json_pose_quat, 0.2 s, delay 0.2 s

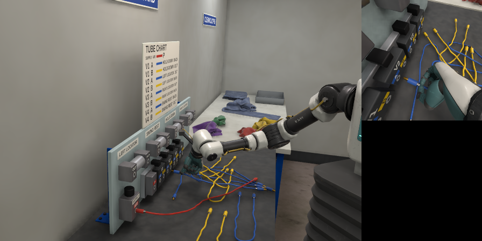R 374 -631 892, 53 -7 -85, -65 -68 -35, 0, tips 18 36 107, 19 50 108, 7 45 63, -10 43 56, -22 42 51. Base. Camera 940 564 1510, -40 -88 -26, -91 41 3
{"arm": {"position": [0.374, -0.631, 0.892], "rotation": [0.078, -0.877, 0.393, -0.266], "gripper": 0.000, "thumb": [0.018, 0.036, 0.107], "index": [0.019, 0.050, 0.108], "middle": [0.007, 0.045, 0.063], "ring": [-0.010, 0.043, 0.056], "little": [-0.022, 0.042, 0.051]}, "base": [0.000, 0.000, 0.000]}

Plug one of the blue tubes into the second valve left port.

{"arm": {"position": [0.377, -0.633, 0.892], "rotation": [0.085, -0.889, 0.371, -0.254], "thumb": [0.020, 0.050, 0.099], "index": [0.022, 0.037, 0.099], "middle": [0.007, 0.045, 0.062], "ring": [-0.011, 0.043, 0.056], "little": [-0.022, 0.043, 0.050]}}
